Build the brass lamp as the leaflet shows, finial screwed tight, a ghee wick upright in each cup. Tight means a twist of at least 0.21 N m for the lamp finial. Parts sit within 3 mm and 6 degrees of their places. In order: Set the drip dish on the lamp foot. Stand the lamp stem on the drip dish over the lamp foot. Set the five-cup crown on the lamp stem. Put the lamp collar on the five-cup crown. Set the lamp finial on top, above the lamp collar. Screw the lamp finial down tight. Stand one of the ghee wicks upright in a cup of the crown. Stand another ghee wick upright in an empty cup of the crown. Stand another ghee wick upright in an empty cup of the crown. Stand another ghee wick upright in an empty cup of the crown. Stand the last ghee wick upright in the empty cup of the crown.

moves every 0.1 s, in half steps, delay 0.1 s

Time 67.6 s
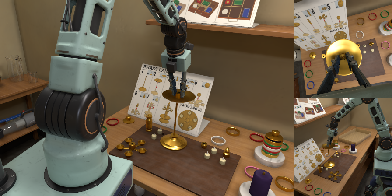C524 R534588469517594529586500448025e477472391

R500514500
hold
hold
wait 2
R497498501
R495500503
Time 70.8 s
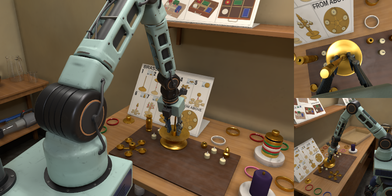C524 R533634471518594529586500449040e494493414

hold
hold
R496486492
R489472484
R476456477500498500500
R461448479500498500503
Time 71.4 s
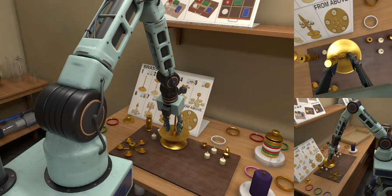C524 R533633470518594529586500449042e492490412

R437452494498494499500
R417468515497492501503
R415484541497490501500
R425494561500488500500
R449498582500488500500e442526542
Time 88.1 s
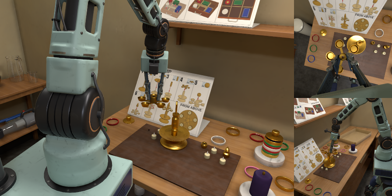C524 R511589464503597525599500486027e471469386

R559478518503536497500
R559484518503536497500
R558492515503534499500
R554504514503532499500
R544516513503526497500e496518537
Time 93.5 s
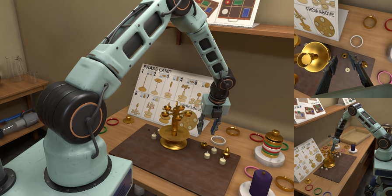C524 R567631462500594533600501498044e515501407

R499534502
R500516500
hold
hold
hold
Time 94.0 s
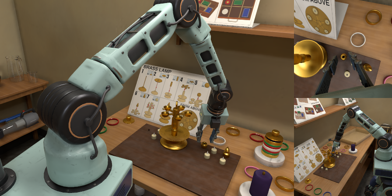C524 R568639462501594534600500498044e518507409

hold
R498514499
R498528499
R498532499
R500526500
R500514500
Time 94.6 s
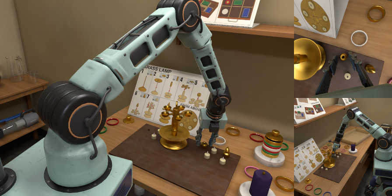C524 R567645462500594534600500498044e520509409

R500504500
hold
R500500500500500500472
hold
hold
hold
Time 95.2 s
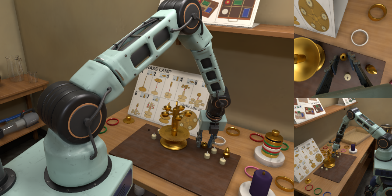C524 R567646462500594534600500498032e521511409

hold
hold
hold
hold
R500484500
R500468500
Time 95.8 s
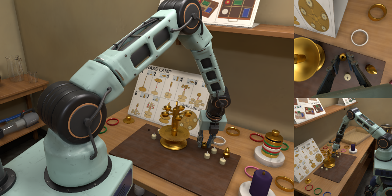C524 R567646462500594534600500498028e521511409

R500452500
R498442499
R500424500
R500408500
R497400501
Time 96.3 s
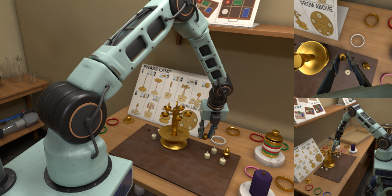C524 R567632462501594534600500498028e515502407

R494396500498502499500
R482400504497508501500
R468404508499514502500
R451412513497522501500
R437422517498528499500
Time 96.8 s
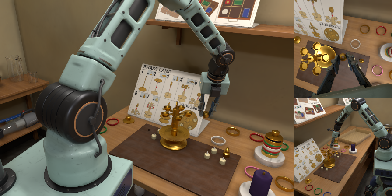C524 R564607462502594533600500494028e500487403

R428436520498532499500
R426448520498534499500
R426462520499532502500
R426474520500532500500
R440498516500528500500
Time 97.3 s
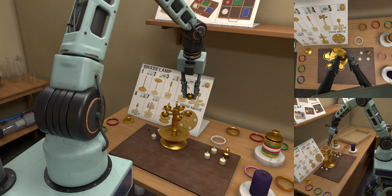C524 R544588468512594531593500464028e478476398

R453518514500522500500
R474528508500512500500
R491526501
R498516499
hold
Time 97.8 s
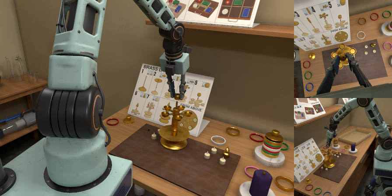C524 R534592471518594529586499449028e470475400

hold
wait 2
R500502500
R499506502
R499510502
R500510500
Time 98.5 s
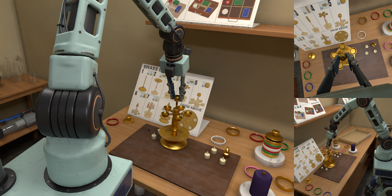C524 R534593471518594529586499449028e470476401

R498510499
R498510499
R500508500
hold
hold
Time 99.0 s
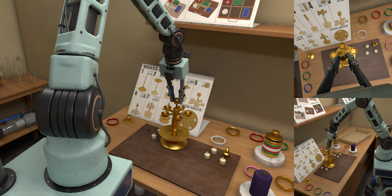C524 R534596471518594529586499449028e471477402

R500514500
R500528500
R500532500e516508509
R500522500500502500516
R500510500
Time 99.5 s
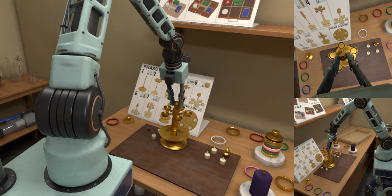C524 R534601471518594529586499449028e473478404

R497504501
hold
hold
hold
R494488487
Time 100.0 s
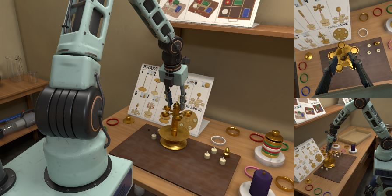C524 R534602471518594529586499448044e473479404

R488476473500496500500
R490464454497484497500
R497464440491470495500
R519478443484452491500
R542500455480438489500
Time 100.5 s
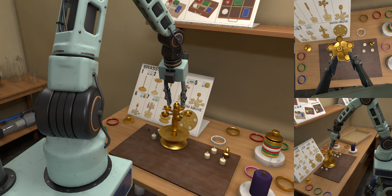C524 R532595460516595528593495463044e472473395

R557518468478432489500
R563528477480430489500
R565532482480428491500
R568536487482428492500
R571540490484428492500
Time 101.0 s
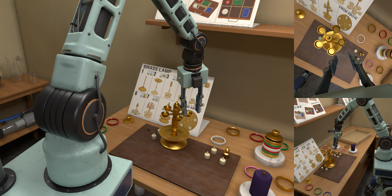C524 R546600453511598519596485522044e484476397

R568540491485428495500
R568538491487428496500
R571540490487428496500
R571544490488428498500
R568546491488428498500
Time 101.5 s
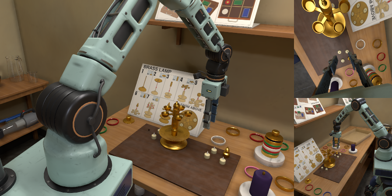C524 R567612450505599509554490584044e503488403

R571552490489426501500
R568554491491430501500
R559560492493440502500
R544560494494452500500
R527548496496470499500
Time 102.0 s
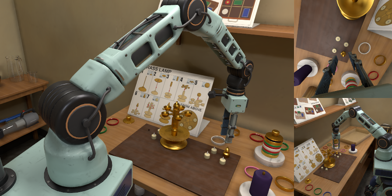C524 R585627447500600500494500600044e522507405

R511534497500488500500
R502516501
R499504502501500498500
hold
hold
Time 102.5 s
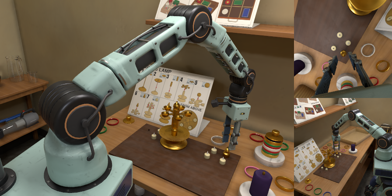C524 R587633447500600499484501599044e527515405

hold
R502516501
R501532503
R501548503
R501552503
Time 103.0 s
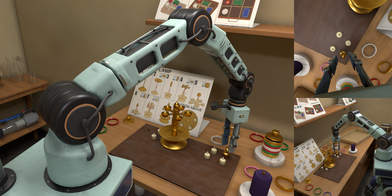C524 R587638447500600499484501599044e527517406

R500544500
R500530500
R500516500
hold
hold
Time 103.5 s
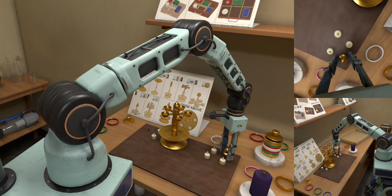C524 R587646447500600499484501599044e529523408

R500498500500500500471
R500500500
hold
hold
hold
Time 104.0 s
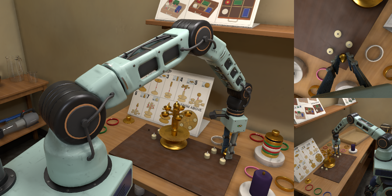C524 R587646447500600499484501599027e529523408

hold
hold
hold
R500484500
R500466500
R500446500
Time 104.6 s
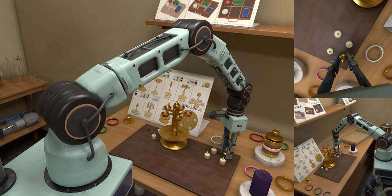C524 R587646447500600499484501599027e529523408

R498434499500498500500e492460485
R492418499500492500500
R481406500499480502500
R460412501499458502500
R439430499497438501500
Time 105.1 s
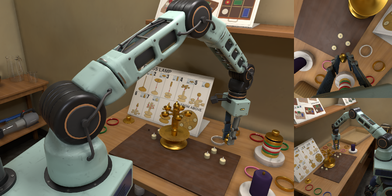C524 R585626448500600500477500597027e525509403

R430446500500430500500
R429454504499426502500
R431460505499426502500
R434464510499428502500
R434462516499426502500
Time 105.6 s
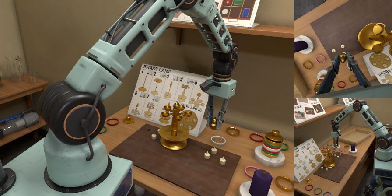C524 R568611448501600500423501564027e515493396

R436462521497426501500
R442464527499428502500
R444464534499428502500
R447464539499426502500
R449464546500428500500
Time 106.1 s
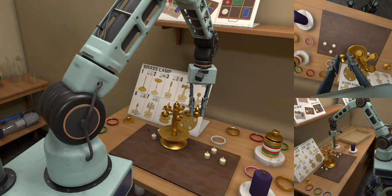C524 R551601455500600500400500499027e509485392

R451462551500426500500
R454466550499430502500
R458474545499436502500
R464484539502446501500
R477498526502464501500
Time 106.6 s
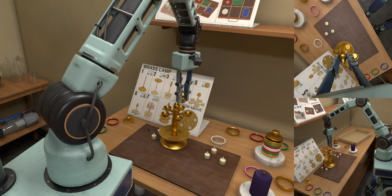C524 R538592468500600499422500438027e506485395

R487508513500482500500
R496510505500492500500
Re509504499
hold
hold
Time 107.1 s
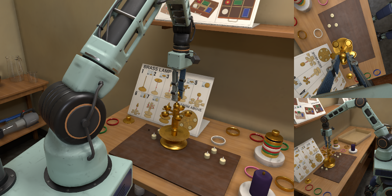C524 R534593472500600499435500424027e507487396

hold
hold
R499500502
hold
R501504503
R502508501
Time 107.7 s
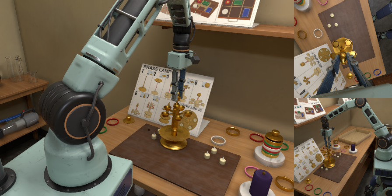C524 R534593472500600499435500424027e508487396

R500510500
R498510499
R500510500
R500508500
R500504500
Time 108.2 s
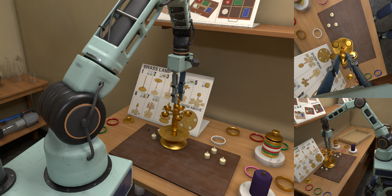C524 R534596472500600499435500424027e508488397

R500500500
hold
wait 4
R500500500500544500500
R499500502500588500500
R499500502500602500500
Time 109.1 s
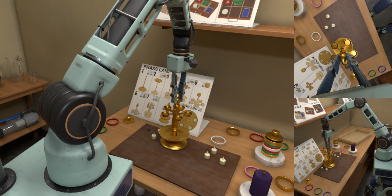C524 R534596472500600499419500441027e507488397

R499500502500602500500
R499500502500602500500
R499500502501600498500
R499500502501604498500
R499500502500604500500
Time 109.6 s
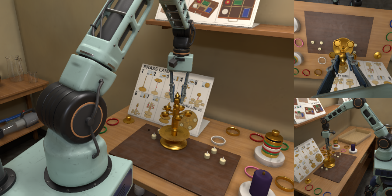C524 R534596472500600500406500533027e501486401

R499500502500602500500
R499500502499602497500
R499500502499602497500
R499500502500604500500
R499500502500602500500
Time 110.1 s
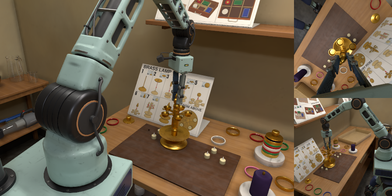C524 R534596472500600500473500596027e494485405

R499500502498604499500
R499500502499602497500e484502511
R499500502499604497500
R499500502500600500500
R499500502500604500500
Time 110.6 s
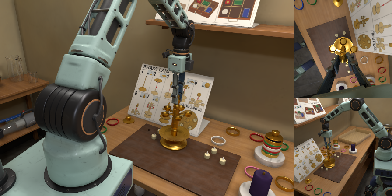C524 R534596472500600499565500576027e489486409

R499500502500604500500
R499500502500602500500
R499500502500602500500
R499500502500604500500
R499502502498602499500
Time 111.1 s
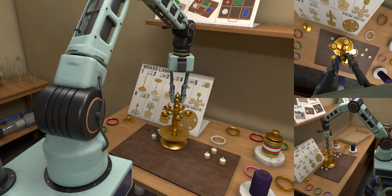C524 R535596472500600500599500489027e483487413

R497502501498596499510
R497502501498560499500e475508517
R499502497500514500500e479508514
R503500499501458498500
R503500499500412500500
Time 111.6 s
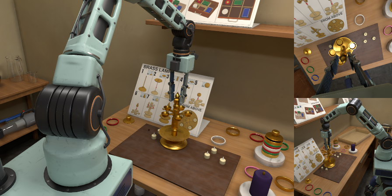C524 R534596472500600500582500443037e477489417

R502500501500392500500
R500500500500392500500
R498500499500390500500
R501500498500390500500
R503500499499390502500
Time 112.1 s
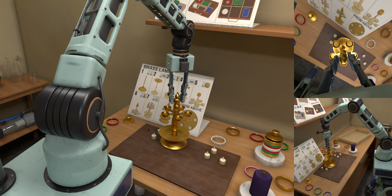C524 R534596472500600499593500538037e482487413

R500500500499390502500
R499500502502390501500
R500500500502390501500
R501498498499392502500
R500498500499392502500
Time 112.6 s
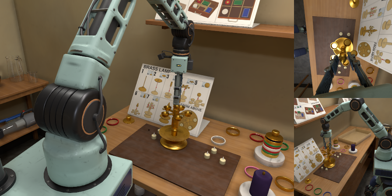C524 R534596472500600500515500599037e488486409

R500500500500390500500
R500500500500390500500
R500500500499390502500
R500500500499390502500
R500500500499392502500
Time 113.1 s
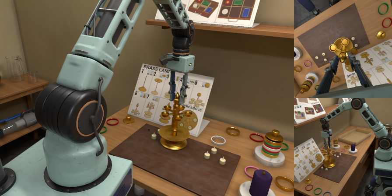C524 R534596472500600499422501563037e495485405

R500500500502390501500
R500500500502392501500
R500500500500390500500
R500500500499390502500
R500500500499392502500
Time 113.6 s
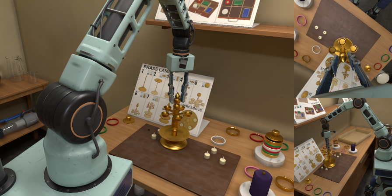C524 R534596472500600500406500465037e501486401

R501500498500390500500
R500502500500390500500
R500500500500392500500
R500500500499390502500e533512484
R500500500499390502500
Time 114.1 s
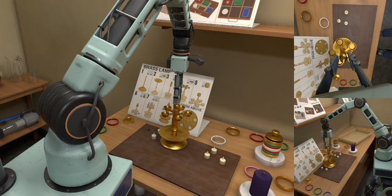C524 R534596472500600499482500402037e507488398

R502500501500398500500
R500500500500436500500
hold
hold
R500500500500500500500
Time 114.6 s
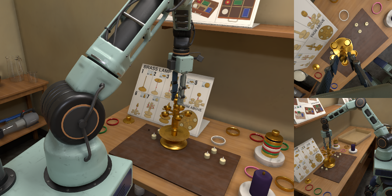C524 R534596472500600499540499408037e513490395

hold
R500500500500508500479
R500500500500546500500
R500500500500586500500
R500500500500604500500
R500500500501610498500
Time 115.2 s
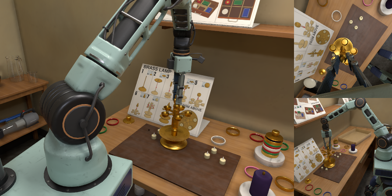C524 R534596472500600499508499400027e511489396

R499500502501610498500
R499500502501610498500
R499500502500610500500
R499500502500610500500
R499500502501610498500
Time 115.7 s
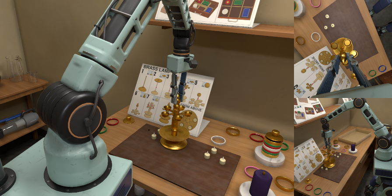C524 R534596472500600499418499442027e504487400

R499500502501610498500
R499500502501610498500
R499500502498610499500
R499500502498610499500
R499500502501610498500
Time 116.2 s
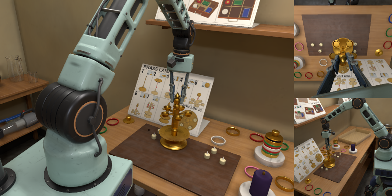C524 R534596472500600499409500541027e497486404

R499500502501608498500
R499500502499608497500
R499500502499610497500e481502513
R499500502499610497500
R499500502500610500500
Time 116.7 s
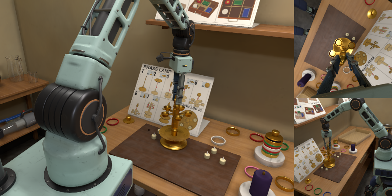C524 R534596472500600500488500599027e490485408

R499500502500610500500
R499500502498610499500
R499502502498610499500
R499502502498606499500
R499502502500610500500
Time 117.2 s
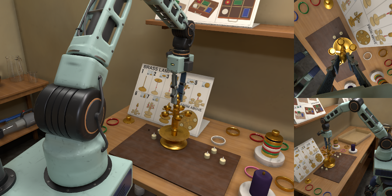C524 R534596472500600500579500561027e484486412

R499502502500612500500
R499502502498608499500
R497502501498608499500
R497502501498602499510
R497502501500566500500
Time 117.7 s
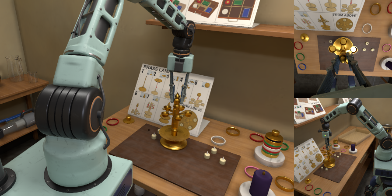C524 R535596472500600500593500463027e478489417

R498502499500516500500
R501502496500458500500
R503500499500412500500
R500500500500394500500
R500498500500392500500
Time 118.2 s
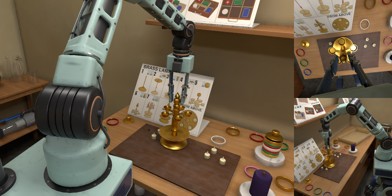C524 R534597472500600500595500467037e478489416

R501500498500390500500
R501500498500390500500
R500500500500392500500
R499498502501390503500
R500500500501390503500
